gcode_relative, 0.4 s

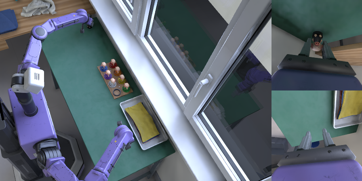R 469 -289 872, 14 2 -99, 99 10 14, 40. L 579 712 784, 36 39 -85, -73 69 0, 39. Base. Camera 167 -734 2410, 28 42 -86, 92 -38 11

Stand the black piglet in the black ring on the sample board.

T2 G91 G1 X-5.9 Y-7.1 Z14.9 A-0.1 B0.0 C-0.5 S35.3
